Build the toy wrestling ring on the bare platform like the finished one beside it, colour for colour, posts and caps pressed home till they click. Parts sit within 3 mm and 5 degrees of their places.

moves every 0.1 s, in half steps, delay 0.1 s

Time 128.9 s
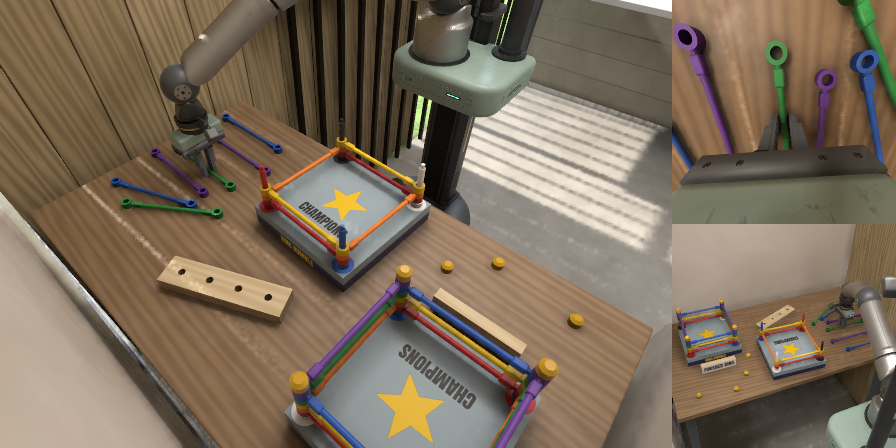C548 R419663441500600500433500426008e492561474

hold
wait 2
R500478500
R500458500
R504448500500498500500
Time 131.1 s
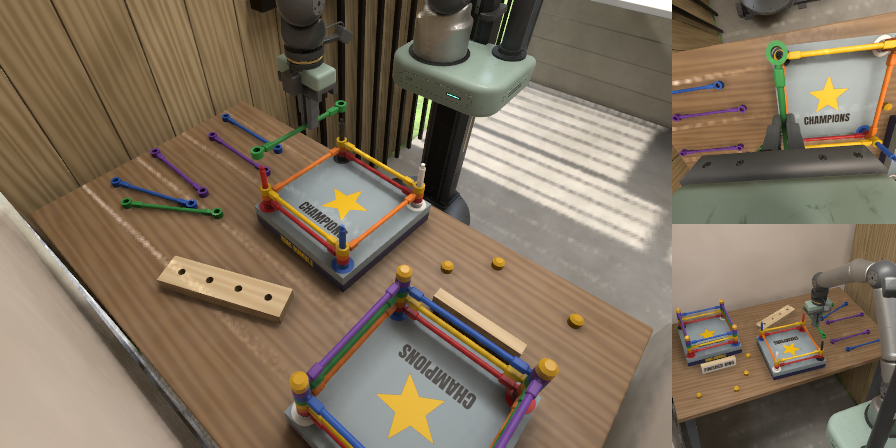C548 R486619423500600500570501429007e529511485

R500510500
hold
hold
R500506498
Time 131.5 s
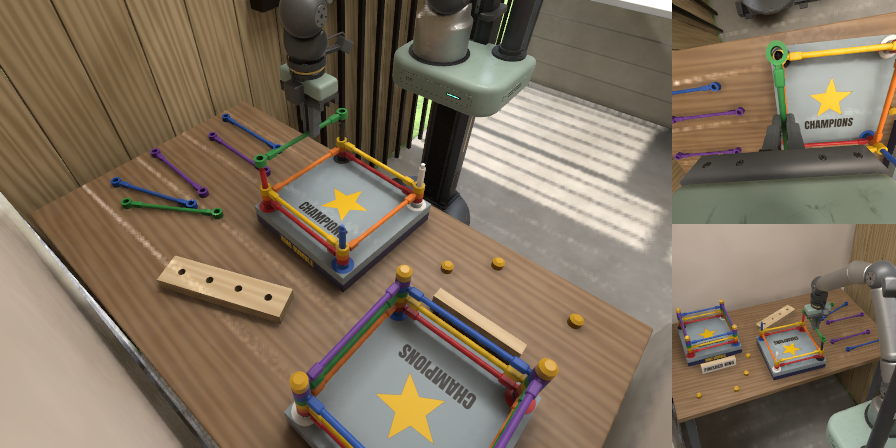C548 R486623423500600501570501429007e528513484

R500514498498498500500
R500518498
R500518500
R500522500
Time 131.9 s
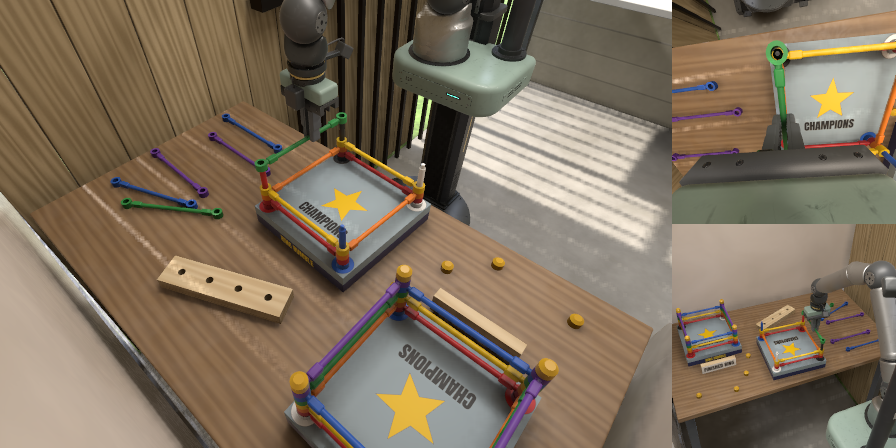C548 R486625422500600500571500430007e527513483

R500526500
R500536500
R500542500
R500536500
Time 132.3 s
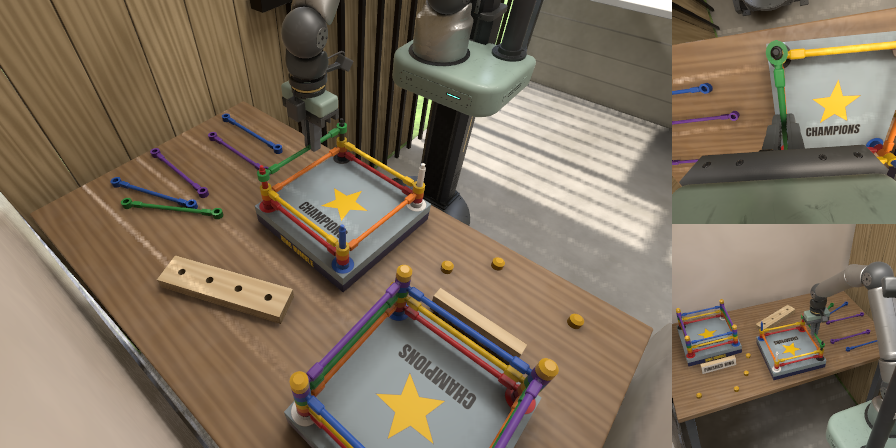C548 R486633422500600500571500430007e525516481

R500522500
R500510500
hold
hold
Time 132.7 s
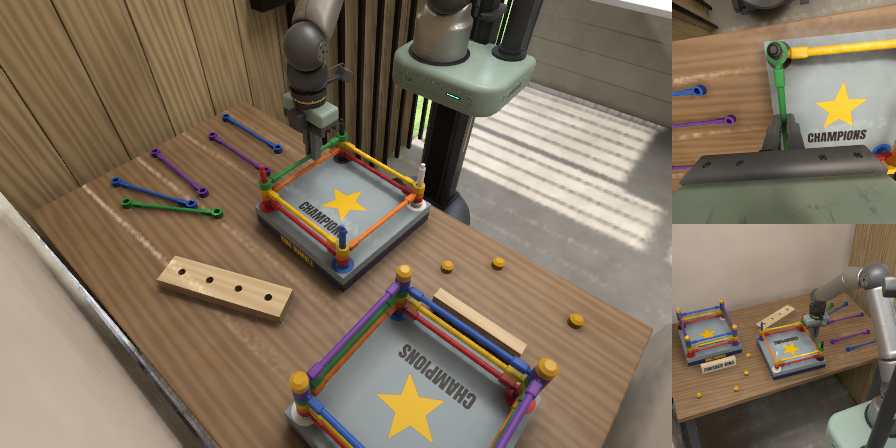C548 R486637422500600500571500430007e524518478

R500500500500500500512
hold
hold
hold
R498494500
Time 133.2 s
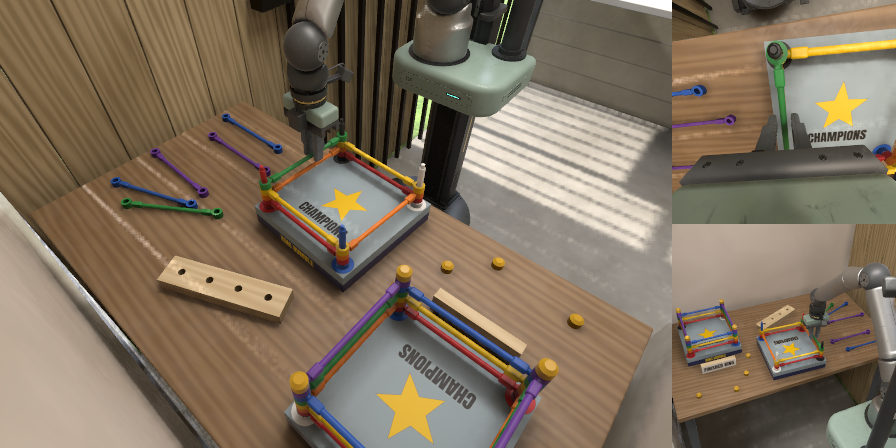C548 R486637422500600500571500430019e524518478

R498474500
R498452500500500502496
R492446499500494502500
R477458496500482502500
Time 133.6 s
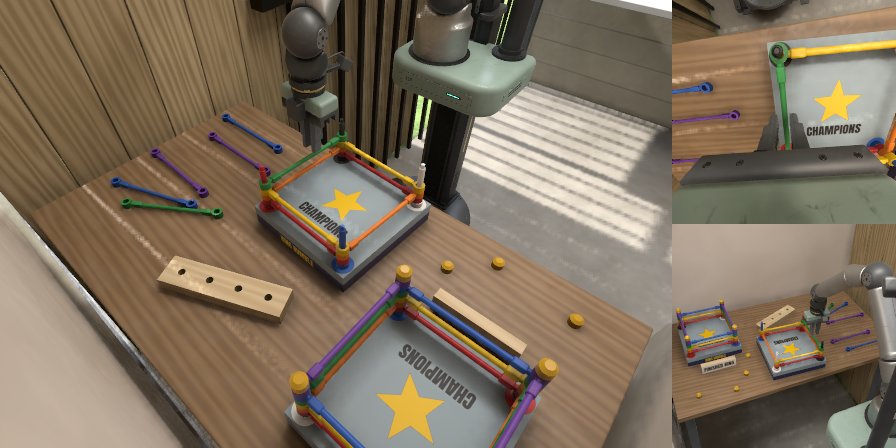C548 R485630422499600500571501430015e526516480

R451490495499464506500
R426516490499446510500
R412530488500436514500
R408532488502432516500
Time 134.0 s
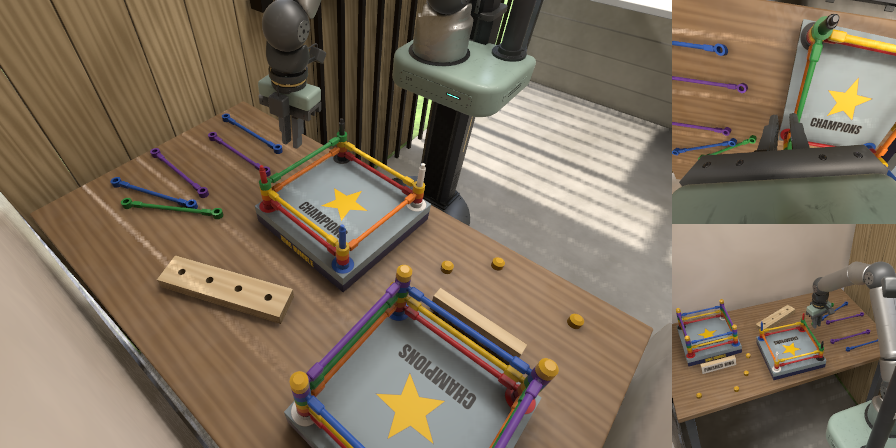C548 R473629420493600498590505456015e522517482

R408532488502432516500
R408532488504432516500
R408532488506432517500
R408532488506432517500
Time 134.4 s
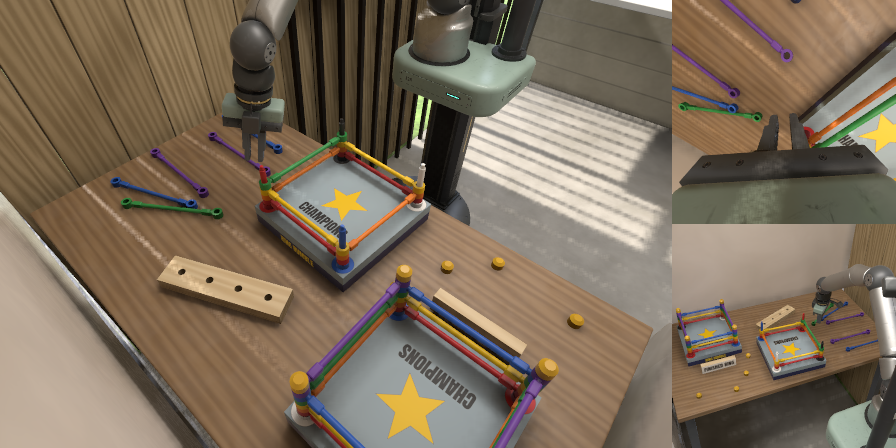C548 R452636418484599495598517507015e510527481

R408532488508434519500
R408530488510434521500
R408530486512434521500
R408532488514434521500
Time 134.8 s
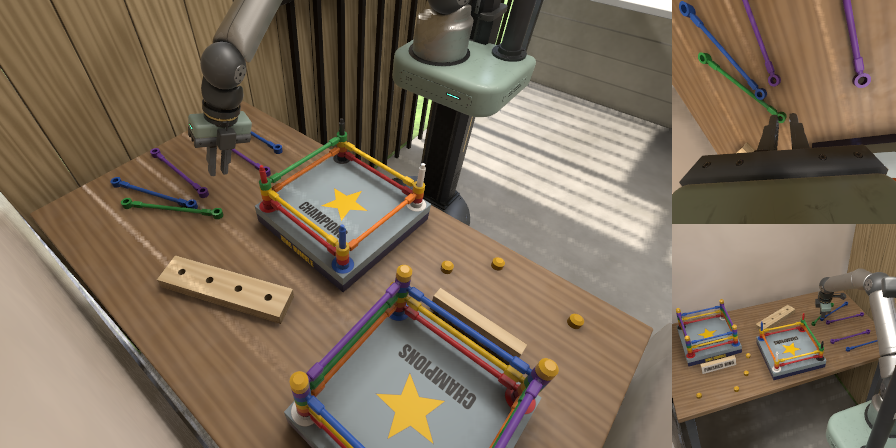C548 R432642415473596491579527555015e499539481

R408532488516434520500
R410530486517436522500
R414528487517440522500
R422526489516448518500
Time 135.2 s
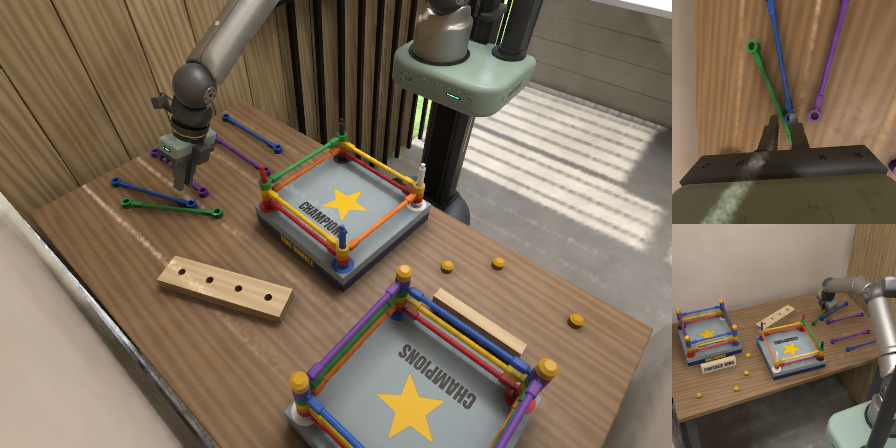C548 R412649413464593487539527588015e490556481

R443532490511466513500
R465534492505482508500
R485520494
hold
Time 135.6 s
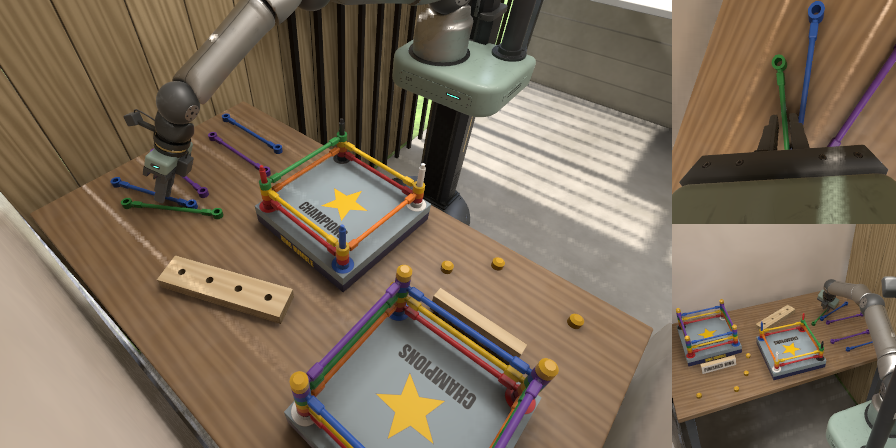C548 R401656411460591485516522596015e486571479

hold
hold
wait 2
R500500498
hold
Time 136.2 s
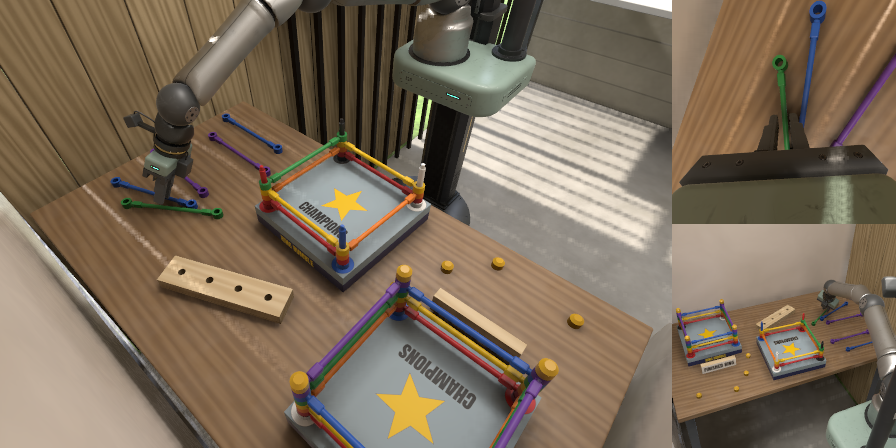C548 R401656411460590485516523596015e486572478

R502500498
hold
hold
hold
R494512499
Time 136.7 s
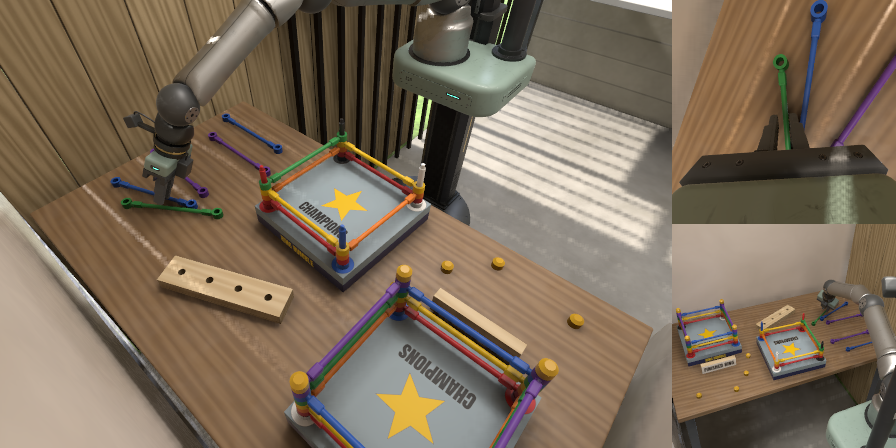C548 R401656410460590485516523596015e486572478

R490522499
R490526497500500502500
R490520497500500502500
R494514497
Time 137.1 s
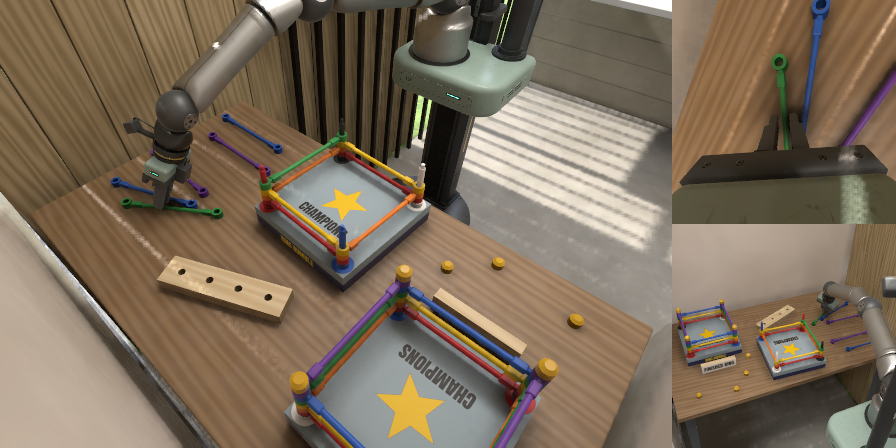C548 R399659410460590485516523596015e486577477

hold
R500500500500500500484
hold
hold
